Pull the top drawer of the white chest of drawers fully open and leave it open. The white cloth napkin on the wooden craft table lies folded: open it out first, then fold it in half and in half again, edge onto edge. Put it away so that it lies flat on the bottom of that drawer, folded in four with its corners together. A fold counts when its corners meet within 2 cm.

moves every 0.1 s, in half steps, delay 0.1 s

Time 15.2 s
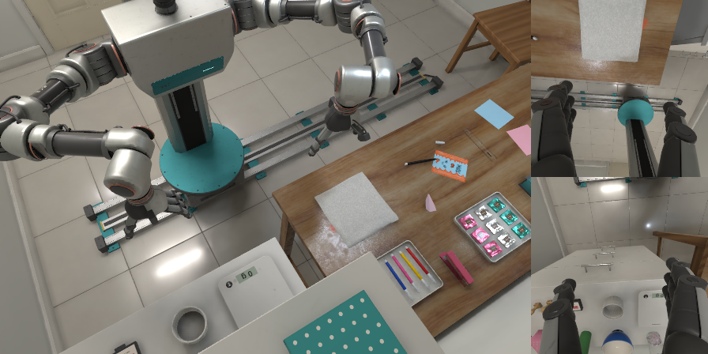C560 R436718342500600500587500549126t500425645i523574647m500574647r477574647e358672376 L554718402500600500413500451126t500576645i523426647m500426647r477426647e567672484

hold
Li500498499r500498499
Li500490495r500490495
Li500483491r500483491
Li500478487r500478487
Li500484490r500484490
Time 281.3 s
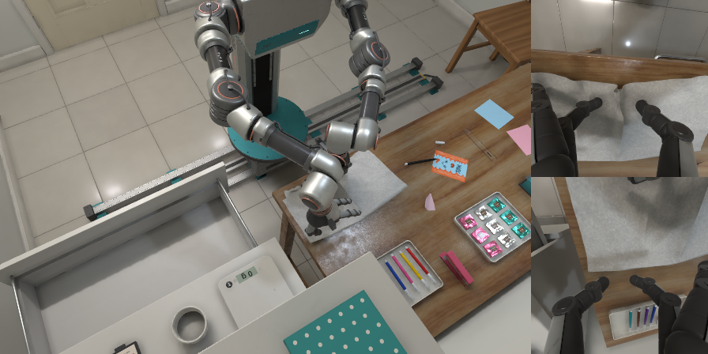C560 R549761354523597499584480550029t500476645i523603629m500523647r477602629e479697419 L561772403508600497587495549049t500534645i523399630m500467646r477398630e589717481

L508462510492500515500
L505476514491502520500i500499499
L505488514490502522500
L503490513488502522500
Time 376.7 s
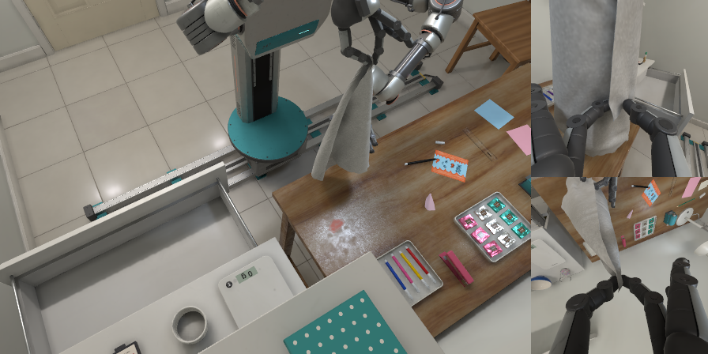C560 R559640401545581462588469536000t500493644i523583643m500505649r477578645e468649436 L561729415450514415414500551007t500513645i523397629m500488647r477398630e649692516

Lt500495500m500505500
Lt500495500m500505500
Lt500494500m500506500
Lt500493499m500507499
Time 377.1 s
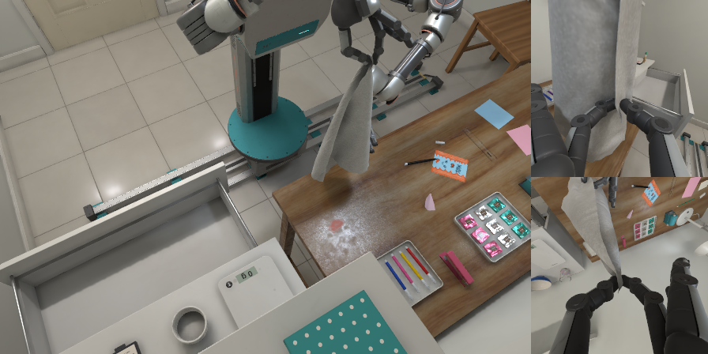C560 R559640401545581462588469536000t500493644i523583643m500505649r477578645e468649436 L561729415450514415414500551000t500509646i523397629m500492648r477397629e649692516

Lt500492496m500511495
Lt500477487i500503503m500532480r500503502
Lt500465476i500506505m500547461r500506505
Lt500461471i500506505m500552452r500506505
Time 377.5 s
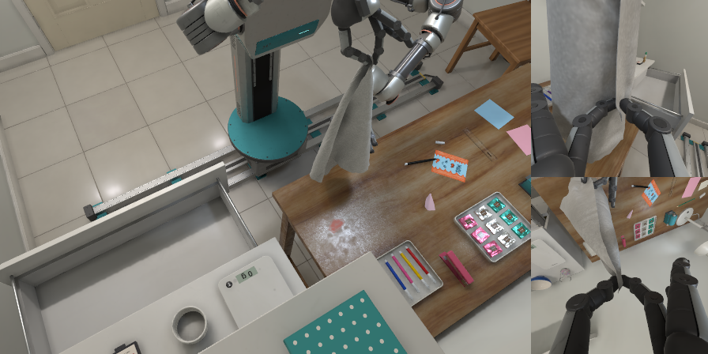C560 R559640401545581462588469536000t500493644i523583643m500505649r477578645e468649436 L561729415450514415414500551000t500509646i523398630m500493648r477399631e649691516

Li500506505m500552453r500506505
Lt500462472i500506505m500551453r500506505
Li500506505r500507505
Li500506505r500507505
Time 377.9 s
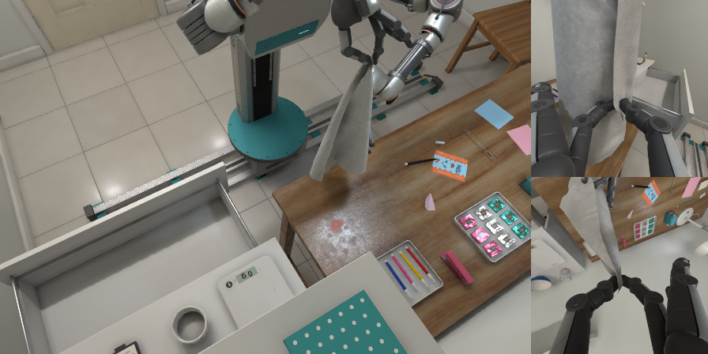C560 R559640401545581462588469536000t500493644i523583643m500505649r477578645e468649436 L561729415450514415414500551000t500508646i523404635m500493648r477405636e649691516

hold
Li500503502r500505503
hold
R496502501500504498500 L503496505503500497500
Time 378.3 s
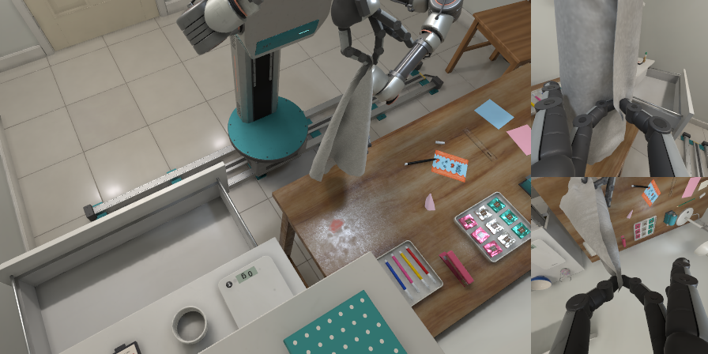C560 R559640401545581462588469536000t500493644i523583643m500505649r477578645e468649436 L561729415450514415414500551000t500508646i523412641m500493648r477413641e649692516

R488504505503508497500 L511492513504502491500r500503501
R479508509505514497500 L520486526508502485500r500503501
R472510512507520496500 L528480536511502482500r500503502
R466514512510524494500 L533474541514502477500r500505502
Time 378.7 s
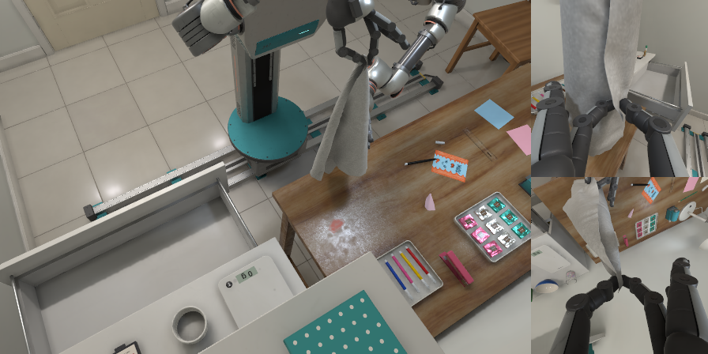C560 R556642403543581460590466528000t500493644i523583643m500505649r477578645e466649435 L564727419450521416415504552000t500508646i523413641m500493648r477417643e650685519

R461518515512526495500e461502501 L537472544515502473500
R457524514512528493500 L537470544515502471500r500502501
R459526515512530493500 L535466544517504471500r500502501
R462530511512530493500 L533464543517504471500
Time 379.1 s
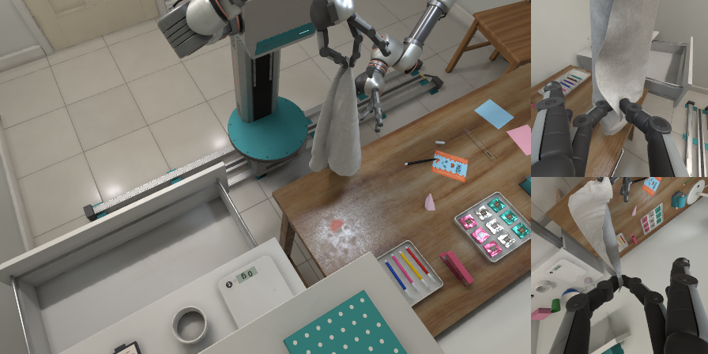C560 R547646406539582458591459506000t500493644i523583643m500505649r477578645e457650434 L572721429455540420417515554000t500508646i523413641m500493648r477420644e648664530

R465532510512528493500 L533462541517502471500
R463536509512528495500 L532460539517502471500
R461538509512530495500 L530458536517504471500
R463538509514530493500 L530458536515504471500e469446550
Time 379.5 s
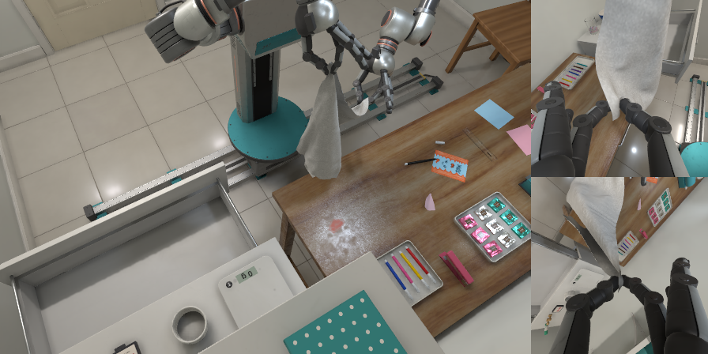C560 R539654408534584457588455483000t500493644i523583643m500506649r477578645e449653433 L579713438463558427423525559000t500508646i523413641m500493648r477422645e642645543

R465538510514528493500 L531458534515502471500e475460543
R465540510512528493500 L527458531517502471500e481470536
R467542510512528495500 L524460529518504469500e481476528
R469544509512528495500 L520460528518504469500e481478518
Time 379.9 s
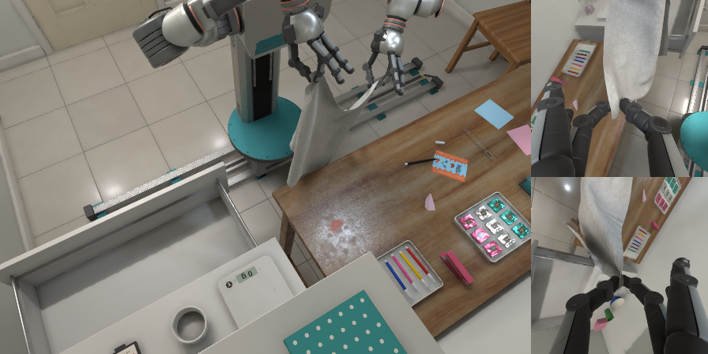C560 R531662410530586458579453460000t500494643i523583643m500506649r477578645e441657432 L585704446475573436430533564000t500508646i523413641m500493648r477422645e636636553

R469544509512530493500 L517458523517502471500e481480512
R470546511512530493500 L514458520515502471500e479482503
R472546512512528493500 L508460516515504471500e477484494
R475544510512526495500 L506460516515502473500e478486490
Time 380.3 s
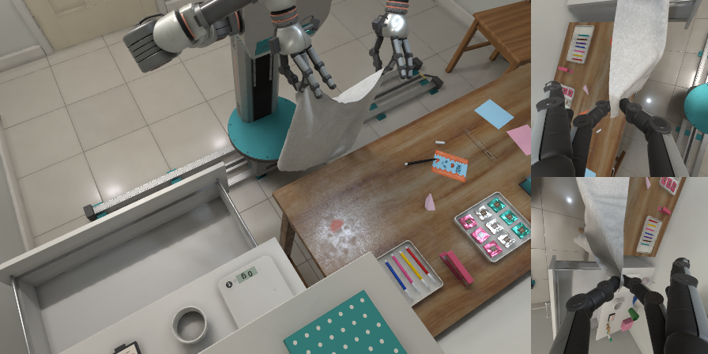C560 R524673412525588460565454440000t500494643i523583643m500506649r477578645e434661432 L589696452491583446440539570000t500508646i523413641m500493648r477422645e633632557

R477542511510524494500 L507464514514502475500e483490487
R479536509509522496500 L505470512514502479500e485494484
R484530508509518496500 L504476509511502482500e492498484
R486526505507514496500 L504480507508502483500e493500486
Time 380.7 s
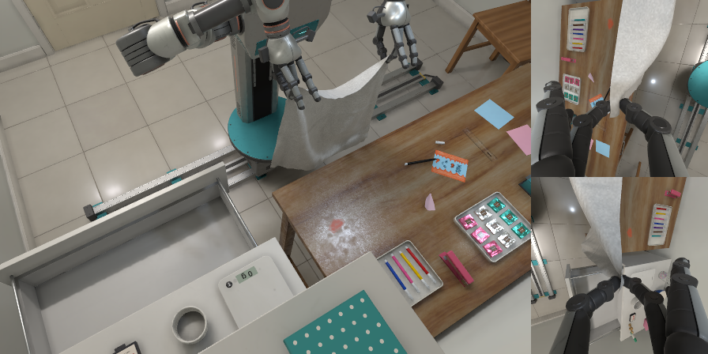C560 R519681414522590462551456426000t500494643i523583643m500506649r477578645e429664432 L591688455505589455448541575000t500508646i523413641m500493648r477422645e629630555

R489522503505512497500 L502484507507500487500e495498488
R493512502502508499500 L501488504504500493500e496498493
R498504501
hold
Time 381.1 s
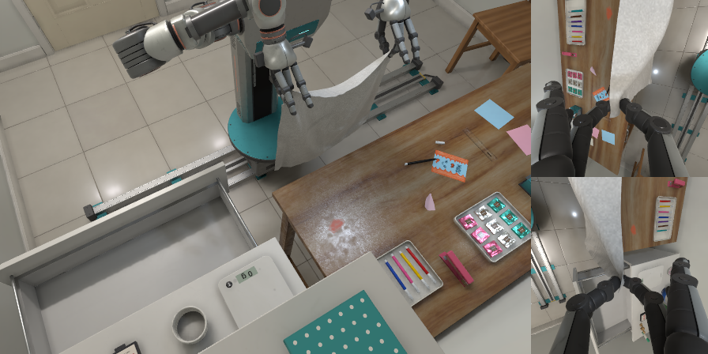C560 R517685415521591463544458421000t500494643i523583643m500506649r477578645e426666433 L592685457512590458451542577000t500508646i523413641m500493648r477422645e628630552

hold
hold
hold
hold
